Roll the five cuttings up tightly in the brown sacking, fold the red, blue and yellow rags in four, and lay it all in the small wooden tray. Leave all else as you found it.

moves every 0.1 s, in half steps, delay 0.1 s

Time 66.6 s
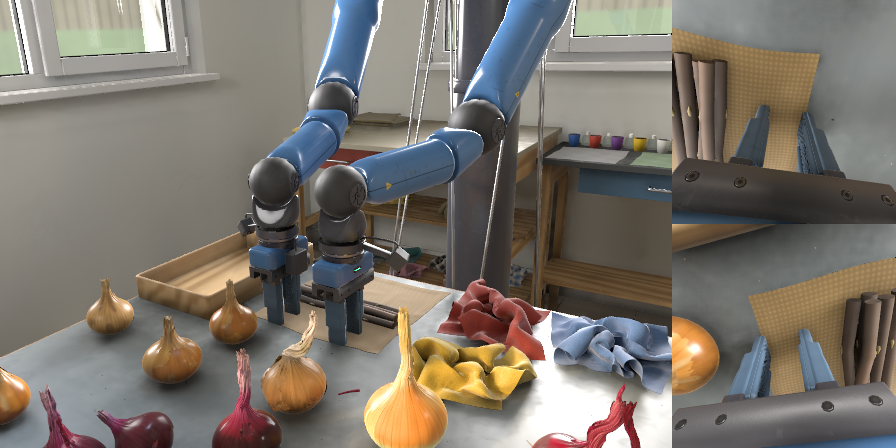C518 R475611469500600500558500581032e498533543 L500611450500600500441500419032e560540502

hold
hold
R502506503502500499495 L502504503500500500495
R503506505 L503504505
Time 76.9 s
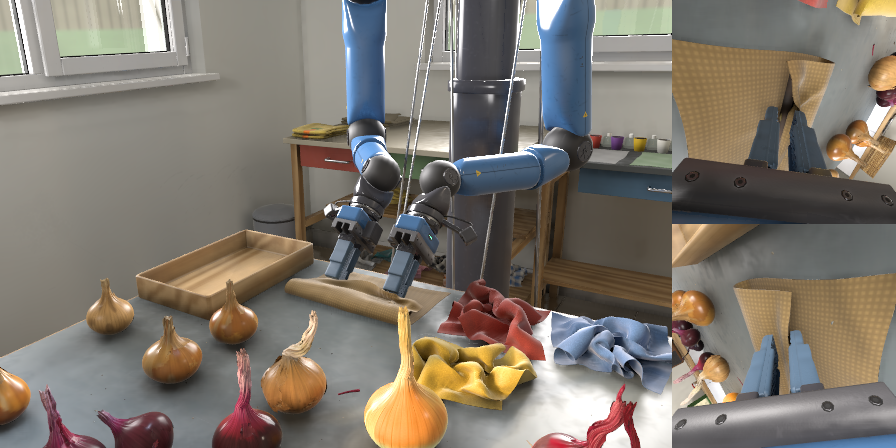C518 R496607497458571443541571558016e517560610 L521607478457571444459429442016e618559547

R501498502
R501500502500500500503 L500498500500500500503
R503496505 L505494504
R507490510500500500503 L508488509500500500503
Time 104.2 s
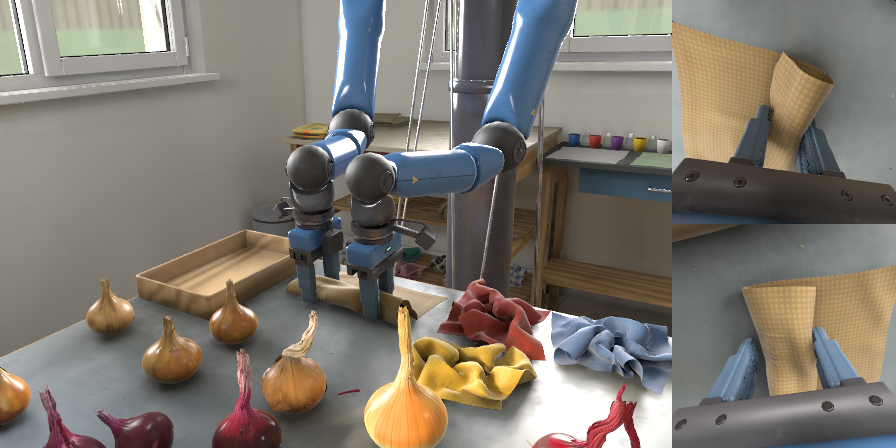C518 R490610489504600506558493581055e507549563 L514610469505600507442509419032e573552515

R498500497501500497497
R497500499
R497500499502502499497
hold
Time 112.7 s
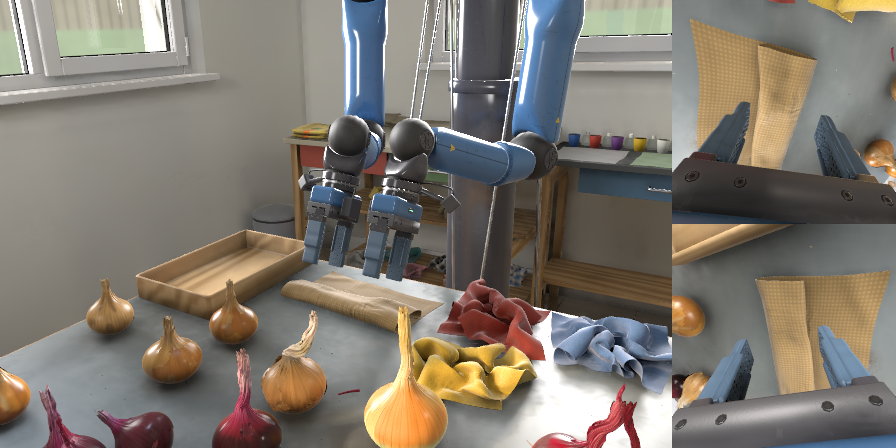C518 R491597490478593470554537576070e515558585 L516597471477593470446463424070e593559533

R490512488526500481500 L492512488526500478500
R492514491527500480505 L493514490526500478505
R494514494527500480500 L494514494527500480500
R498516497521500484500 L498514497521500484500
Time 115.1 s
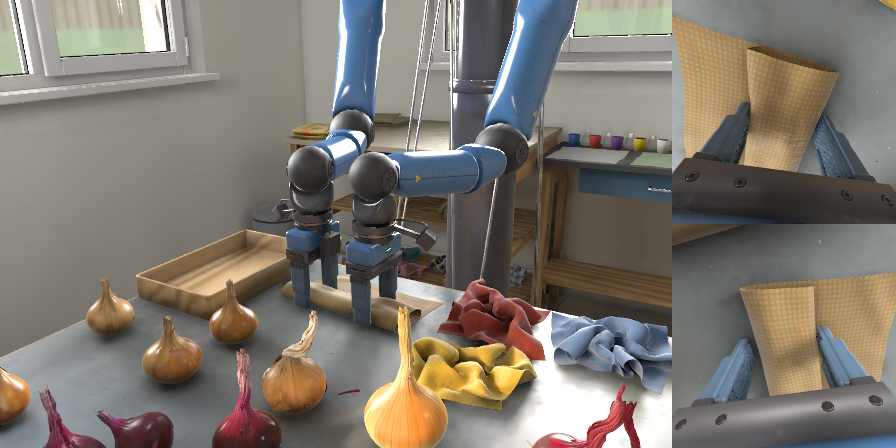C518 R488610486500600500559500581068e507550563 L513610467500600500442500419068e575553517

L496498498
R499498498500500500496 L498500497500500500496
R498498497 L498500497
R498500497500500500496 L498500497500500500496
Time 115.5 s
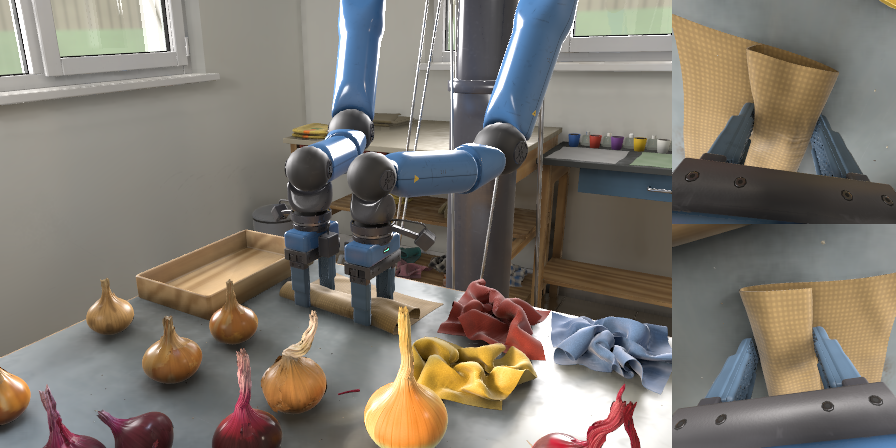C518 R487610485500600500559500581060e507549563 L512610466500600500442500419060e574552516

R498500497
R498500497500500500496 L499500498500500500496
L498498497
R500500500500500500496 L499498498498500501496
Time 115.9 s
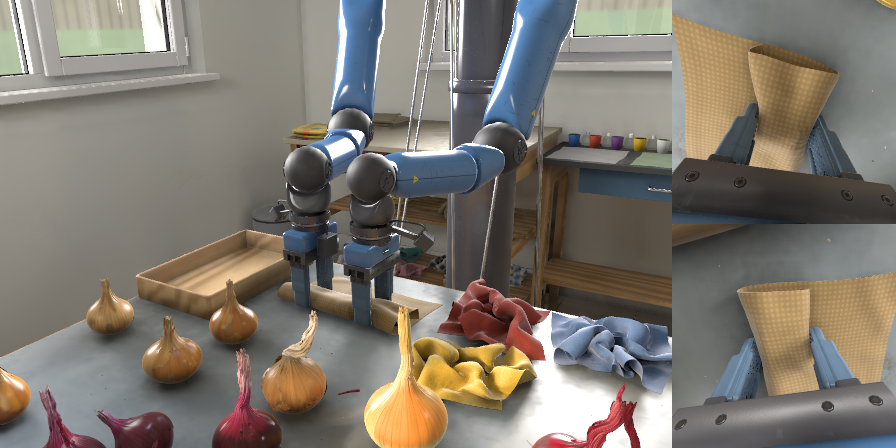C518 R486610484500600500559500581052e506549562 L512610466500600500442501419052e574552516

hold
R500500500500500500496 L500500500500500500496
hold
R500498500500500500496 L500500500500500500496
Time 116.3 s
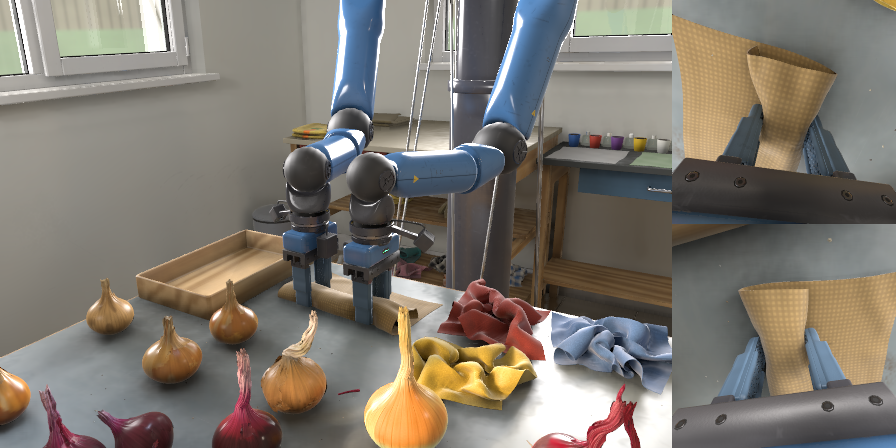C518 R486610484500600500559500581044e506549562 L511610466500600500442500419044e574552516

hold
R501500502500500500497
hold
hold
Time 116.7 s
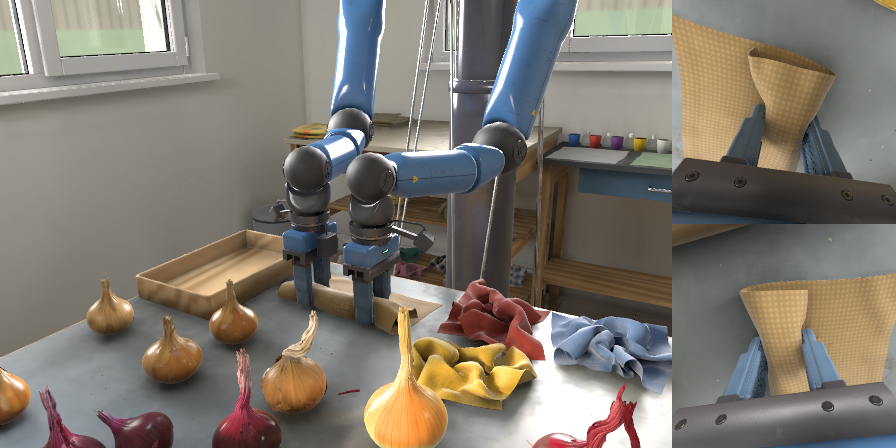C518 R486610484500600500559500581039e506549562 L511610466500600500442500419040e574552516

R500500500500500500506 L500500500500500500505
hold
L500498500
hold
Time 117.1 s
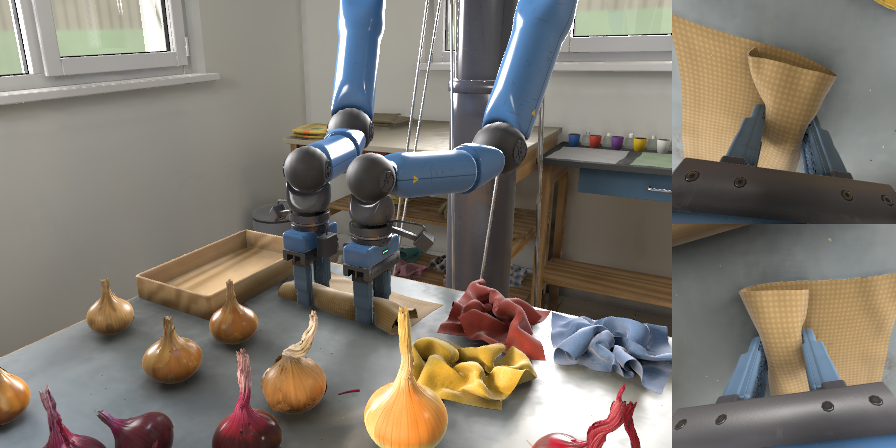C518 R486610484500600500559500581039e506549562 L511610466500600500442500419041e574552516

hold
hold
hold
hold
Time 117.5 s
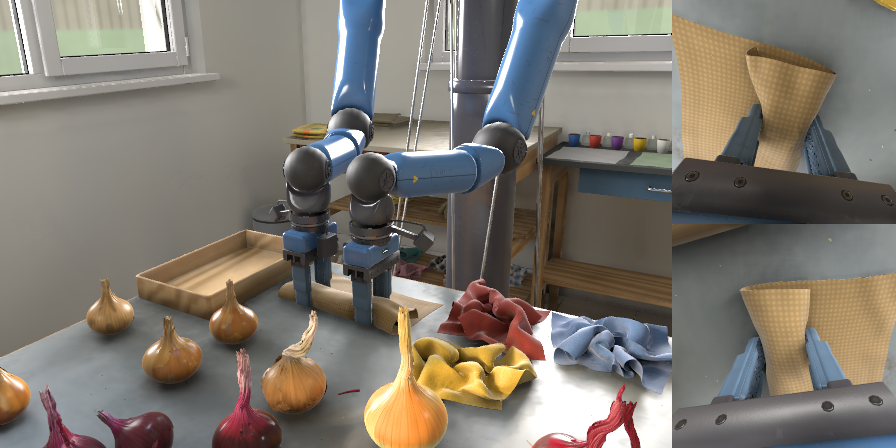C518 R486610484500600500559500581045e506549562 L511610466500600500442500419045e574552516

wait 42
R500500500500500500505 L500500500500500500505
hold
R500498500 L500498500
hold
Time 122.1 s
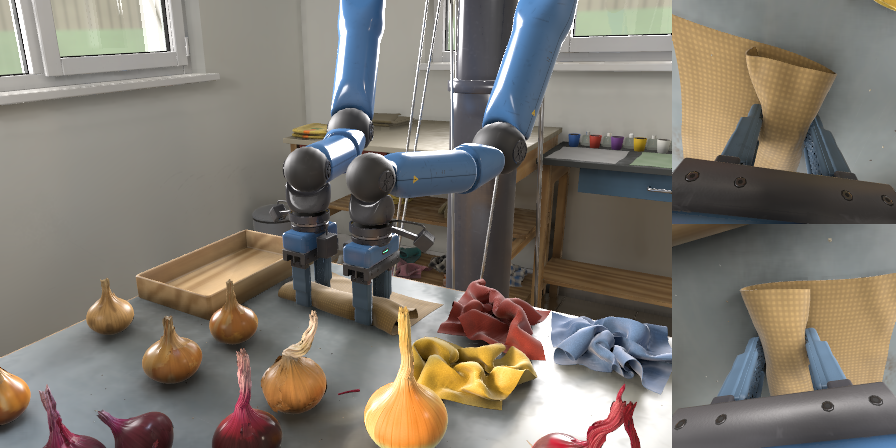C518 R486610484500600500559500581045e506549562 L511610466500600500442500419049e574552516

hold
hold
hold
hold
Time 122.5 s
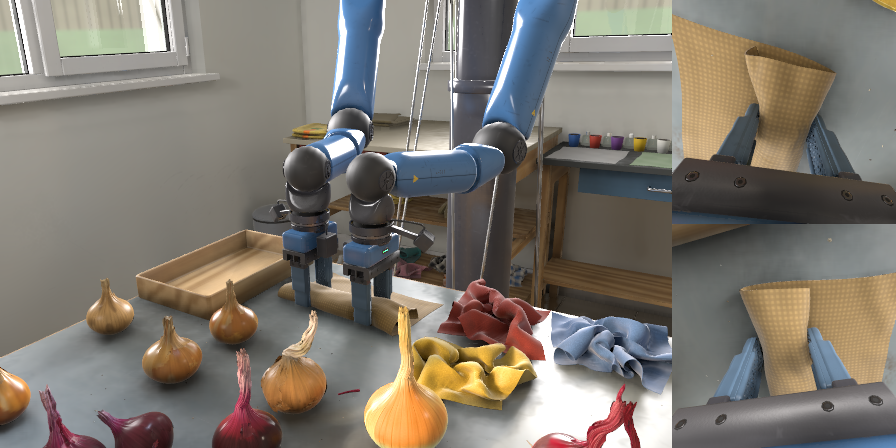C518 R486610484500600500559500581050e506549562 L511610465500600500442500419050e574552516

hold
hold
hold
hold
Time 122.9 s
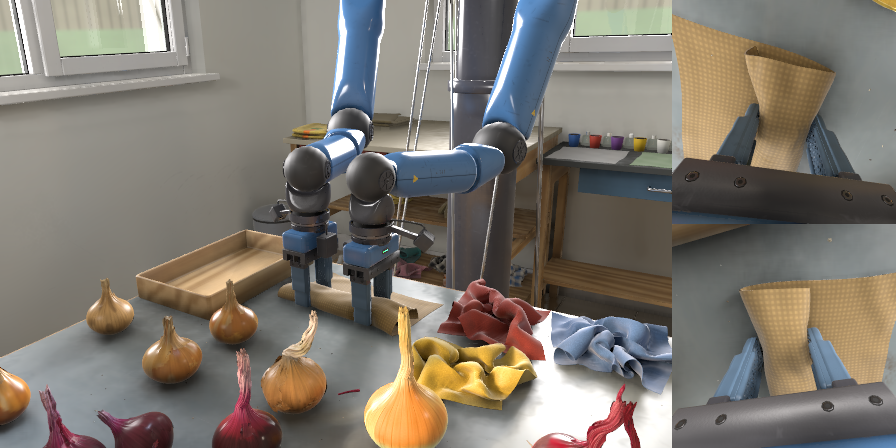C518 R486610484500600500559500581050e506549562 L511610465500600500442500419050e574552516

hold
hold
hold
hold
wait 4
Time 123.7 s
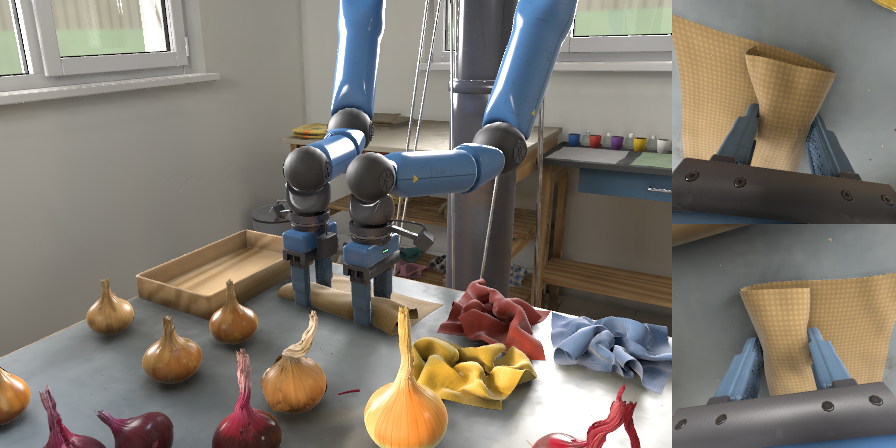C518 R486610484500600500559500581050e506549562 L511610465500600500442500419050e574552516

hold
hold
hold
hold
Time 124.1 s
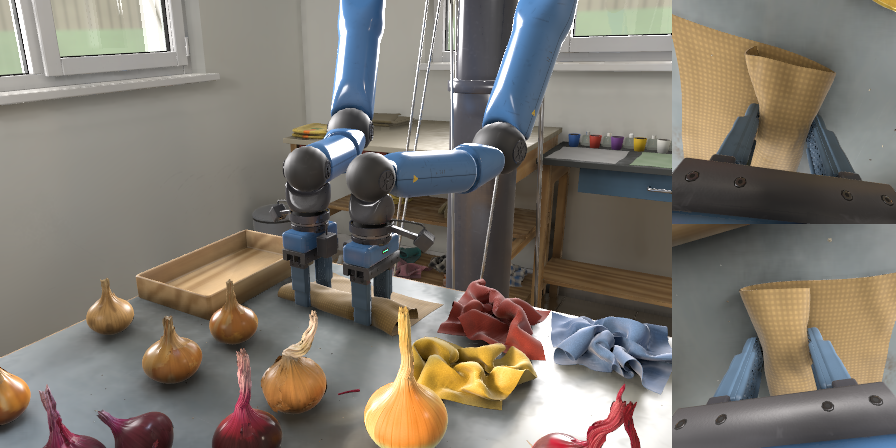C518 R486610484500600500559500581050e506549562 L511610465500600500442500419050e574552516

hold
hold
hold
hold
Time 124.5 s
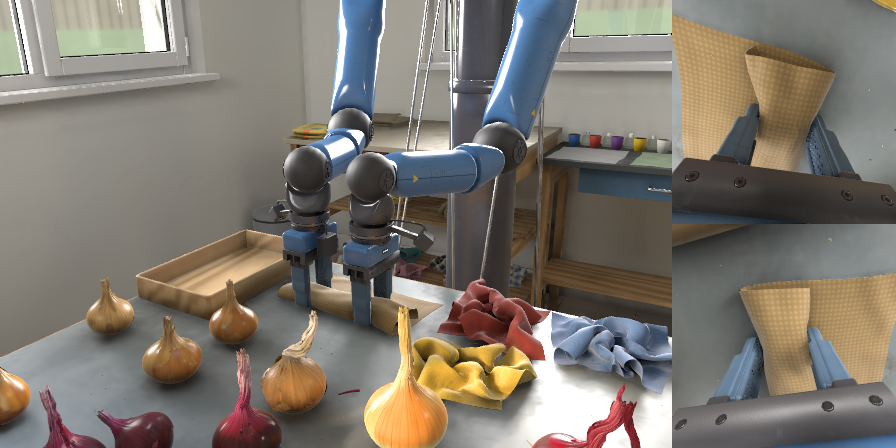C518 R486610484500600500559500581050e506549562 L511610465500600500442500419050e574552516

hold
hold
hold
hold
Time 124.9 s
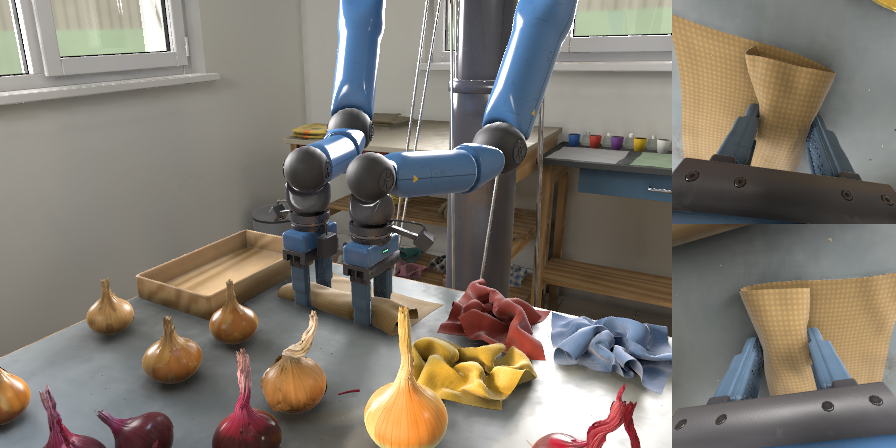C518 R486610484500600500559500581050e506549562 L511610465500600500442500419050e574552516

hold
hold
hold
hold
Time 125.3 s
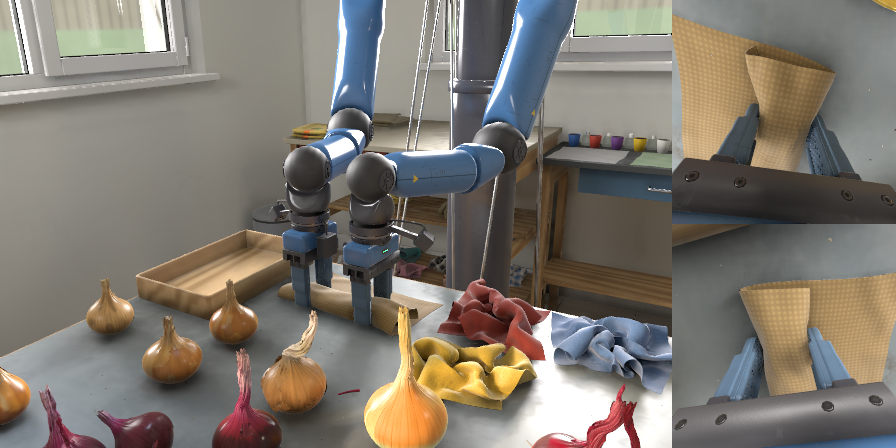C518 R486610484500600500559500581050e506549562 L511610465500600500442500419050e574552516

hold
hold
hold
hold
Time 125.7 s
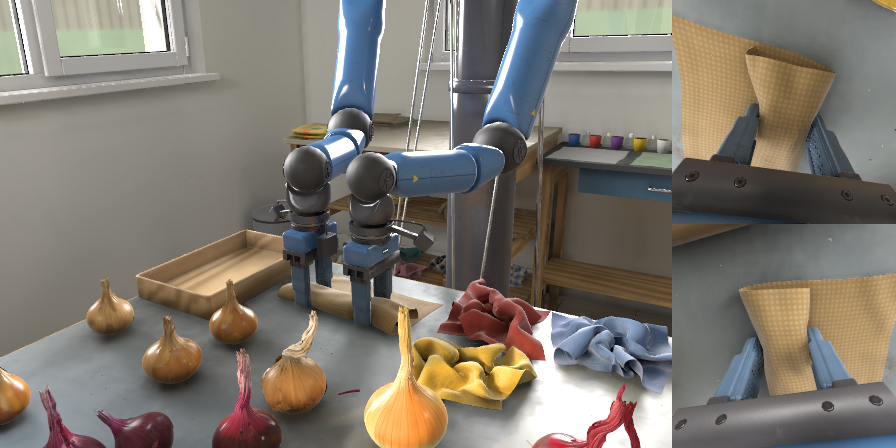C518 R486610484500600500559500581050e506549562 L511610465500600500442500419050e574552516

hold
hold
hold
hold
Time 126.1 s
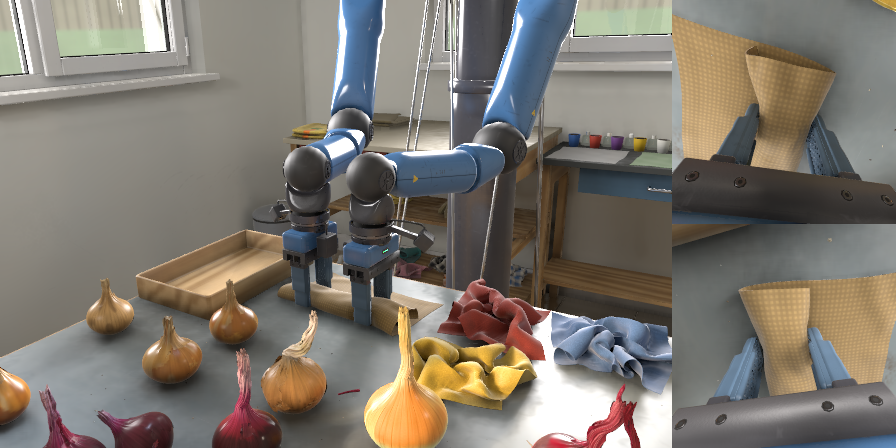C518 R486610484500600500559500581050e506549562 L511610465500600500442500419050e574552516

hold
hold
hold
hold
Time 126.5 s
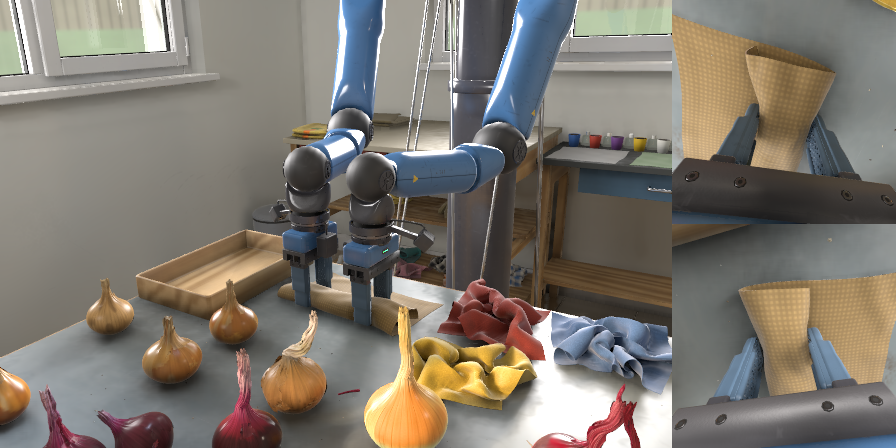C518 R486610484500600500559500581050e506549562 L511610465500600500442500419050e574552516

hold
hold
hold
R501492502 L501492502
